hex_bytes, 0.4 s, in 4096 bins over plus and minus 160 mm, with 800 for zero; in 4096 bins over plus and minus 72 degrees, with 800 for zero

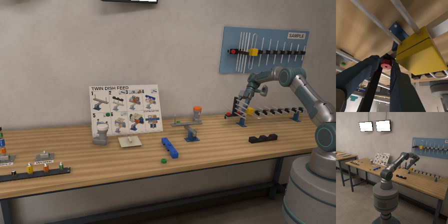R 523 531 1606, -38 82 -43, 75 0 -67, 31. Base. Camera 631, 2 33 94, 100 -5 0

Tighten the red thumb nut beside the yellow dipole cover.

7817EB847AC6806BE4C26800800800
